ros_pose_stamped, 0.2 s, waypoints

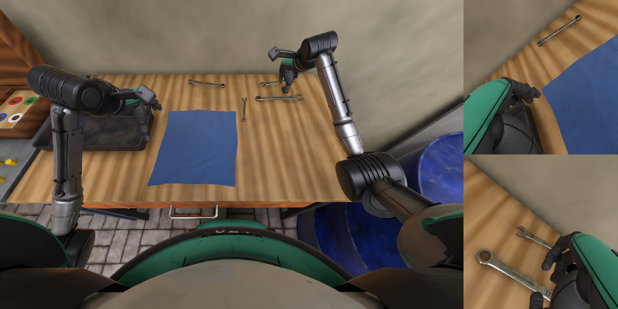R 642 -196 882, 0 0 -100, 100 3 0, 19, tips 17 22 107, 17 68 108, 6 43 74, -10 40 66, -22 39 60. L 426 233 930, 0 0 -100, -100 0 0, 96, tips 15 12 123, 21 -106 124, 4 -106 125, -13 -107 122, -28 -104 102. Base. Head 0 54. Camera 121 0 1284, 48 0 -88, 0 -100 0
right_pose: {position: {x: 0.6422, y: -0.1956, z: 0.8822}, orientation: {x: -0.697, y: -0.717, z: 0.000, w: 0.000}}
right_gripper: {position: 0.0188}
right_thumb: {thumb_x: 0.0166, thumb_y: 0.0220, thumb_z: 0.1066}
right_index: {index_x: 0.0170, index_y: 0.0683, index_z: 0.1078}
right_middle: {middle_x: 0.0060, middle_y: 0.0434, middle_z: 0.0745}
right_ring: {ring_x: -0.0098, ring_y: 0.0404, ring_z: 0.0663}
right_little: {little_x: -0.0215, little_y: 0.0393, little_z: 0.0599}
left_pose: {position: {x: 0.4260, y: 0.2331, z: 0.9298}, orientation: {x: -0.707, y: 0.707, z: 0.000, w: 0.000}}
left_gripper: {position: 0.0960}
left_thumb: {thumb_x: 0.0150, thumb_y: 0.0120, thumb_z: 0.1231}
left_index: {index_x: 0.0211, index_y: -0.1057, index_z: 0.1242}
left_middle: {middle_x: 0.0040, middle_y: -0.1062, middle_z: 0.1253}
left_ring: {ring_x: -0.0126, ring_y: -0.1069, ring_z: 0.1215}
left_little: {little_x: -0.0281, little_y: -0.1044, little_z: 0.1022}
base: {forward: 0.0000, left: 0.0000, turn_left: 0.000}
head: {pan: -0.001, tilt: 0.951}

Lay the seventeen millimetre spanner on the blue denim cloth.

right_pose: {position: {x: 0.6534, y: -0.2026, z: 0.8728}, orientation: {x: -0.696, y: -0.718, z: -0.001, w: -0.001}}
right_gripper: {position: 0.0173}
right_thumb: {thumb_x: 0.0166, thumb_y: 0.0220, thumb_z: 0.1056}
right_index: {index_x: 0.0170, index_y: 0.0673, index_z: 0.1078}
right_middle: {middle_x: 0.0060, middle_y: 0.0434, middle_z: 0.0735}
right_ring: {ring_x: -0.0098, ring_y: 0.0404, ring_z: 0.0653}
right_little: {little_x: -0.0205, little_y: 0.0393, little_z: 0.0600}
left_pose: {position: {x: 0.4259, y: 0.2333, z: 0.9298}, orientation: {x: -0.707, y: 0.707, z: 0.000, w: 0.000}}
base: {forward: 0.0001, left: 0.0000, turn_left: 0.000}
